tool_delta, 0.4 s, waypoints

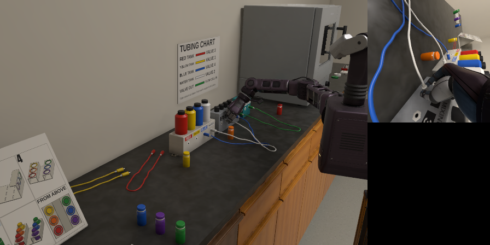R 237 596 1634, -36 86 37, -49 17 -86, 4, tips 15 28 105, 13 53 107, 6 38 53, -8 37 47, -19 35 43. Base. Camera 653, 0 35 94, 100 -1 0

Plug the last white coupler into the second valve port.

R495497486501501501515t499490500i500508499m500500505r500498507l501498505 B500500500
